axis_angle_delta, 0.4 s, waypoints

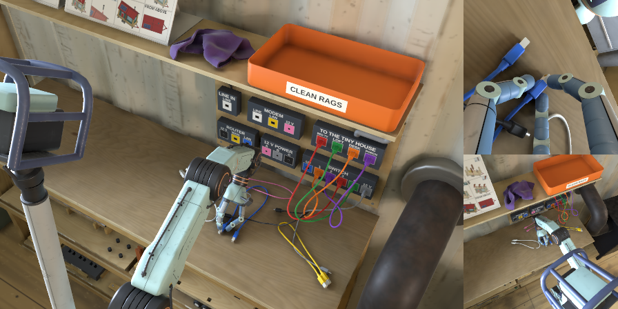R 453 70 19, -71 -3 -71, -33 90 29, 19, tips 0 -18 147, 15 9 147, -14 10 147. Base. Camera -358 -457 1298, 61 37 -70, 52 -86 0

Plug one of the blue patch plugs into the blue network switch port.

position: -0.1 0.2 -0.2; rotation: -0.07 0.99 -0.14 0.5; gripper: 0.0; thumb: 0.0 0.8 -0.3; index: -1.0 -0.6 -0.4; middle: 0.9 -0.8 -0.4
